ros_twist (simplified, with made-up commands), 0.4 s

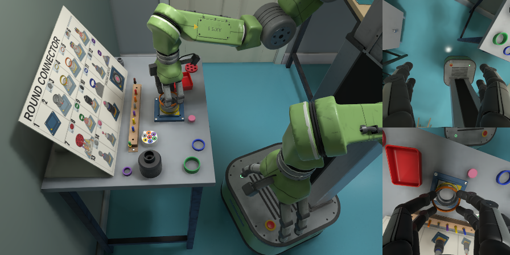R 464 -231 71, 0 0 -100, 3 100 0, 37, tips 19 -26 146, 18 28 146, -18 28 146, -18 -28 146. L 403 201 176, 0 0 -100, 0 -100 0, 126, tips 18 74 147, 18 -74 147, -18 -74 147, -18 74 147. Base. Camera 667 343 749, -26 -52 -81, -92 40 4

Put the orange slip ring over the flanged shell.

right_twist: {linear: {x: -0.001, y: 0.002, z: -0.012}, angular: {x: -0.02, y: 0.00, z: 0.02}}
right_gripper: {position: 0.022}
right_thumb: {thumb_x: 0.000, thumb_y: 0.000, thumb_z: 0.000}
right_index: {index_x: 0.000, index_y: 0.000, index_z: 0.000}
right_middle: {middle_x: 0.000, middle_y: 0.000, middle_z: 0.000}
right_ring: {ring_x: 0.000, ring_y: 0.000, ring_z: 0.000}
left_twist: {linear: {x: 0.000, y: -0.001, z: 0.000}, angular: {x: 0.00, y: 0.00, z: 0.00}}
left_gripper: {position: 0.126}
left_thumb: {thumb_x: 0.000, thumb_y: 0.000, thumb_z: 0.000}
left_index: {index_x: 0.000, index_y: 0.000, index_z: 0.000}
left_middle: {middle_x: 0.000, middle_y: 0.000, middle_z: 0.000}
left_ring: {ring_x: 0.000, ring_y: 0.000, ring_z: 0.000}
cmd_vel: {linear: {x: 0.000, y: 0.000}, angular: {z: 0.000}}
